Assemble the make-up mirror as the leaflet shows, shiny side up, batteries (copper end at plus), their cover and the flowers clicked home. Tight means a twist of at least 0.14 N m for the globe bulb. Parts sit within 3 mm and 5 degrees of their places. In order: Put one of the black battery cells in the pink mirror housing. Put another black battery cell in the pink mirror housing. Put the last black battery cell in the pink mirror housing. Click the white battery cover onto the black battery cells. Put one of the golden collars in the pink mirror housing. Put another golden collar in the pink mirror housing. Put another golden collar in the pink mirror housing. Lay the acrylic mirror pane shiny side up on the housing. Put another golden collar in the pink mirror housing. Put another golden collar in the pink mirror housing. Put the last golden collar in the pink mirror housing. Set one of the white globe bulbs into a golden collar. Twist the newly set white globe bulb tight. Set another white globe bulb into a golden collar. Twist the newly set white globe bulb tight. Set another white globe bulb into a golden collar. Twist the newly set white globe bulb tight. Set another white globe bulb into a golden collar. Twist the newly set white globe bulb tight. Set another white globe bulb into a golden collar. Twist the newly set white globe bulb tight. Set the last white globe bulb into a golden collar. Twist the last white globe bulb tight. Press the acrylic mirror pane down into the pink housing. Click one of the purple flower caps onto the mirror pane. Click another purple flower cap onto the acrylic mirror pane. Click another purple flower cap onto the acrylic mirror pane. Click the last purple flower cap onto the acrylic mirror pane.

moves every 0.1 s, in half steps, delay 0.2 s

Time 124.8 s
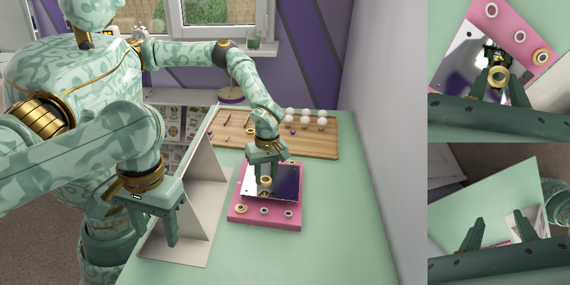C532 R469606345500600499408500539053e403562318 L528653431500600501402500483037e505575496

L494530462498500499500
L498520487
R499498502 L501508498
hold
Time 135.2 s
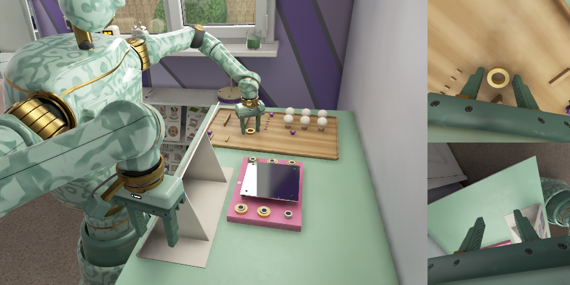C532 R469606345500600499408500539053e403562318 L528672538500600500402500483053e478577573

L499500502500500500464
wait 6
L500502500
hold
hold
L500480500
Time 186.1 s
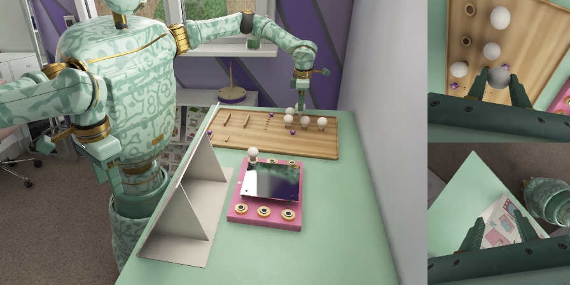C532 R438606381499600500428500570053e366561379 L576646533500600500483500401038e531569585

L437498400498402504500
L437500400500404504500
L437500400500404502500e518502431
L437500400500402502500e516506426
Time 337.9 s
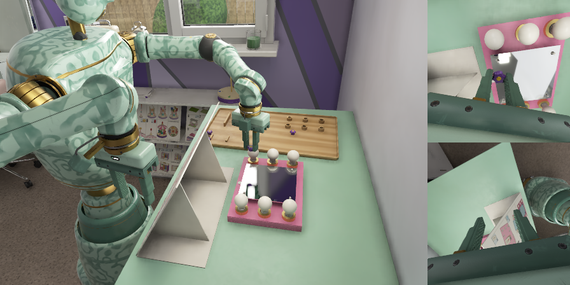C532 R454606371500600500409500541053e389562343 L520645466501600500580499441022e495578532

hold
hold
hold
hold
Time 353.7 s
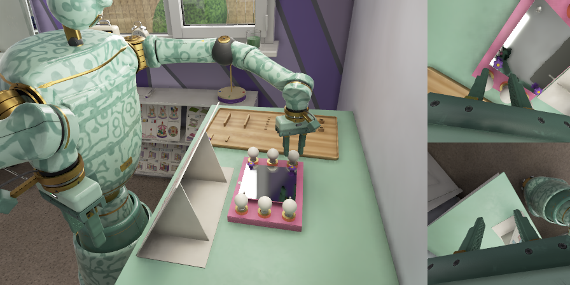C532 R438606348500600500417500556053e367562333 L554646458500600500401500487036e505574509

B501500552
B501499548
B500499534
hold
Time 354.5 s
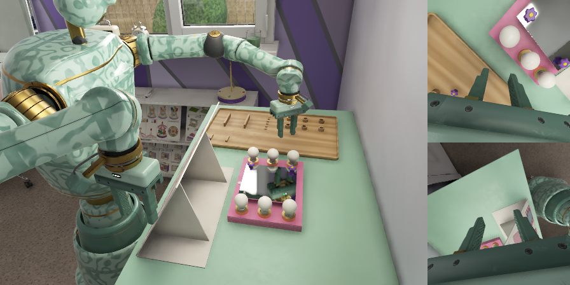C532 R458606358500600500409500541053e391562332 L554646486500600500404500470036e498574529

hold
hold
L479498512500502500500
L456498525500504500500
L430498540500510500500
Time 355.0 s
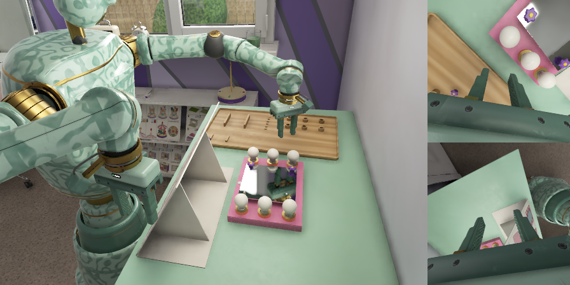C532 R458606359500600500409500541053e391562332 L554646486500600500404500470036e498574529

L410498548500518500500
L402498553500524500500
L399500555500526500500
L399500555500528500500
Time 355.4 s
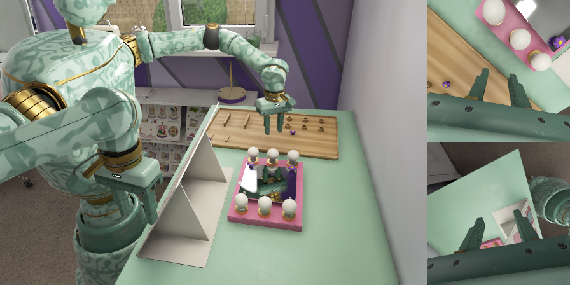C532 R458606359500600500409500541053e391562332 L541646493501600500403501478036e495570547

L399500555501528503500
L399500555501528503500
L399500555501528503500
L399500555502528501500
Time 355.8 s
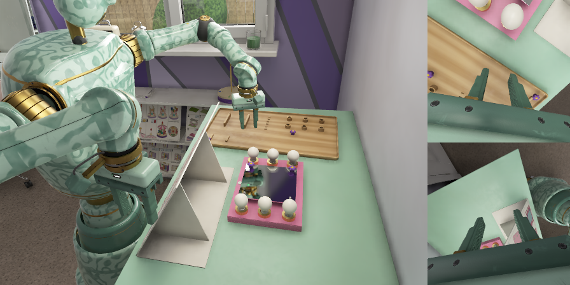C532 R458606359500600500409500541053e391562332 L520646505501600500400501497036e487568566

L399504557502528501500
L401512555502528501500
L407522551499526502500
L422544543501520503500
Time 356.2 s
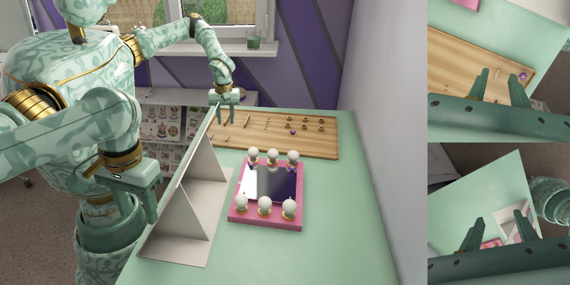C532 R458606359500600500409500541053e391562332 L499646516501600500401501517036e475568581

L445560532502514501500
L471560518502508501500
L489550507
L497528501
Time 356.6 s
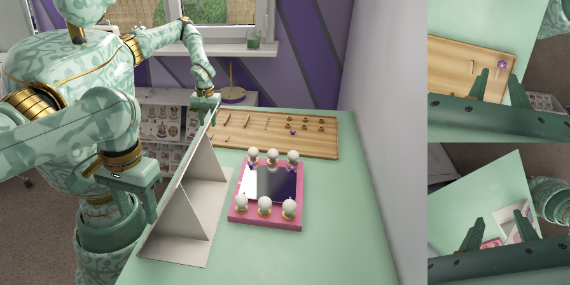C532 R458606359500600500409500541053e391562332 L483654525500600500405500532036e465573590

hold
hold
hold
L502514501500500500494
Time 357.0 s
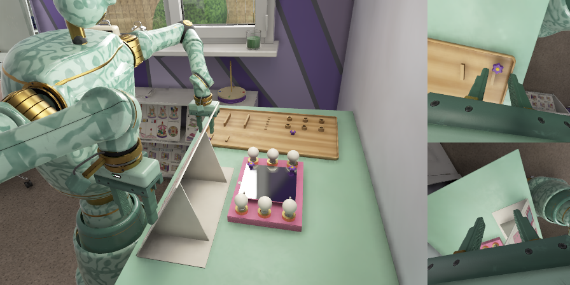C532 R458606359500600500409500541053e391562332 L482661526500600500406500533036e466576590

L504530501
L502538501
L502536501
L500530500
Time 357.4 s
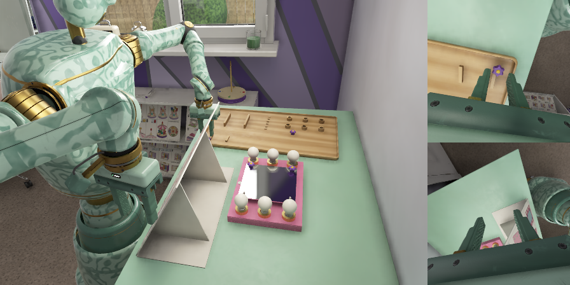C532 R458606359500600500409500541053e391562332 L483665526500600500406500533030e467577589

L500522500
L500510500
hold
hold
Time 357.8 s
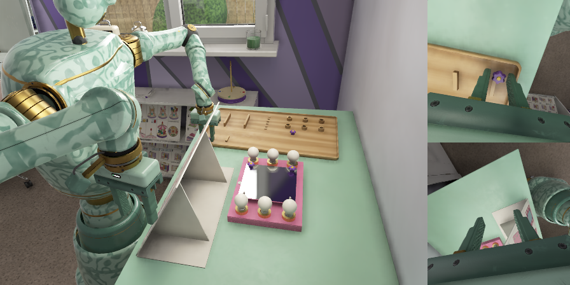C532 R458606359500600500409500541053e391562332 L483671526500600500406500533030e469579587

L500498500500500500470
hold
hold
hold
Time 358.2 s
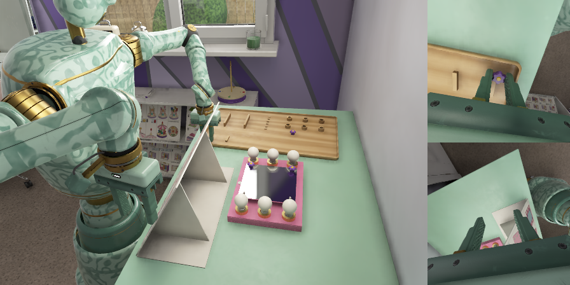C532 R458606359500600500409500541053e391562332 L483671526500600500406500533023e469579587

L497500501
hold
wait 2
L500474500
L500446500500496500500
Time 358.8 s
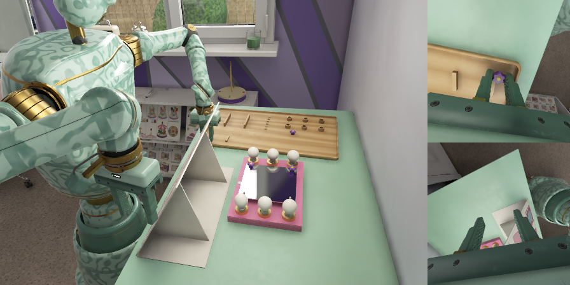C532 R458606359500600500409500541053e391562332 L482671526500600500406500533023e469579587

L507418498500480500500
L516404497499462502500
L540410494499440502500
L566430491499424502500
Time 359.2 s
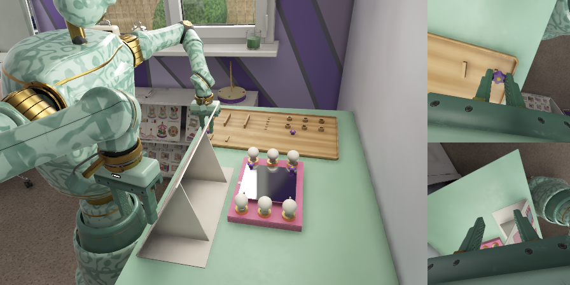C532 R458606359500600500409500541053e391562332 L484659526500600500403500524023e466576590

L591454486499412502500
L605474483500408500500
L601488471500412500500e554492453
L589496456498416499500e560494440
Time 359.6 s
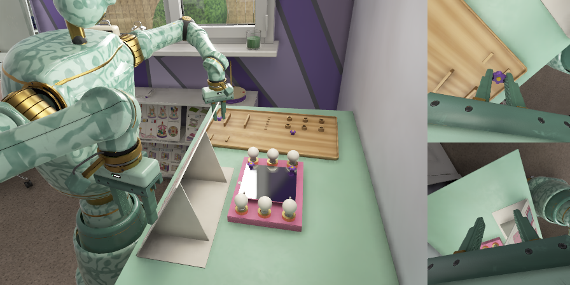C532 R458606359500600500409500541053e391562332 L496646524499600500403499476023e468572588

L571498433498416499500e560502434
L552500414500416500500
L532498399500412500500
L516500389500412500500
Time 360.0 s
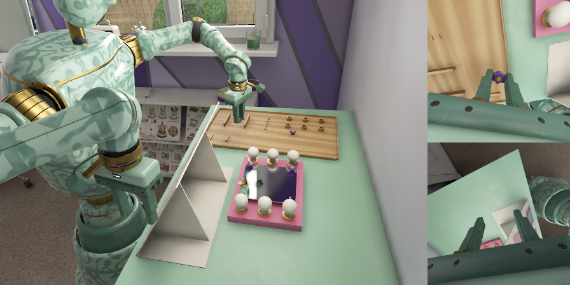C532 R458606359500600500409500541053e391562332 L516645513499600500442499418023e480572576

L505500386500422500500
L497500389500438500500
L492500411498462499500
L491498438
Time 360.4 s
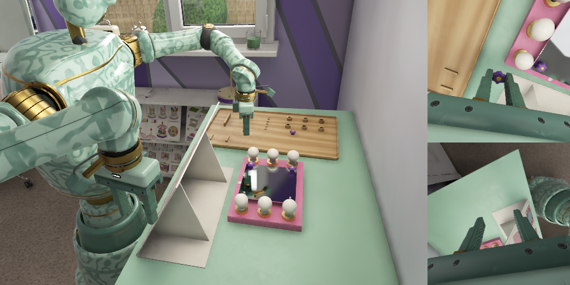C532 R458606359500600500409500541053e391562332 L520645490500600501497501400023e491575558

L496498469
L499500491500500500500
hold
hold
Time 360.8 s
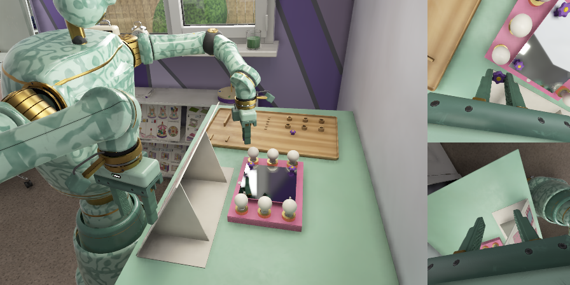C532 R458606359500600500409500541053e391562332 L519645478500600500509500400023e495577546

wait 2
B500500496
B500500484
L498498499 B500500466
B500500450
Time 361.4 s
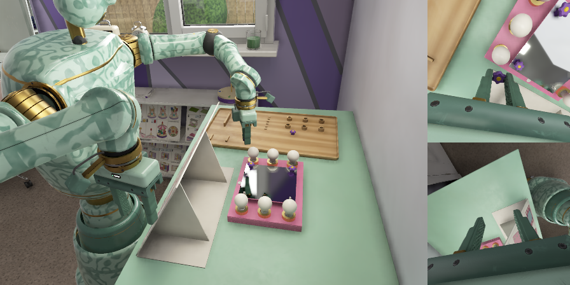C532 R458606358500600500409500541053e390562332 L519645478500600500508500400023e495577546

B499500439
B499500434
B500501433
B500501438
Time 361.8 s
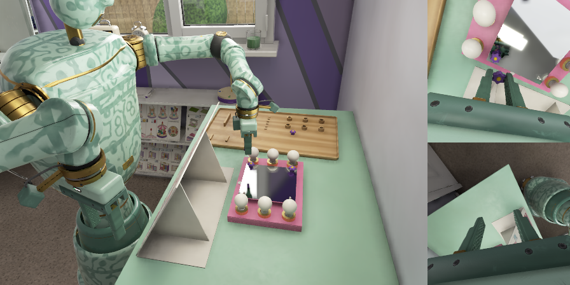C532 R442606350500600500415500553053e372562333 L518645460500600500495500400023e504577531

B500500448
B500500463
B500500481
hold
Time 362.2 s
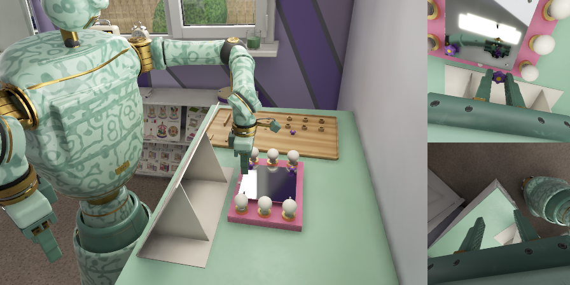C532 R419606342500600500426500567053e347562337 L513645437500600500477500403023e512577509

hold
hold
hold
hold
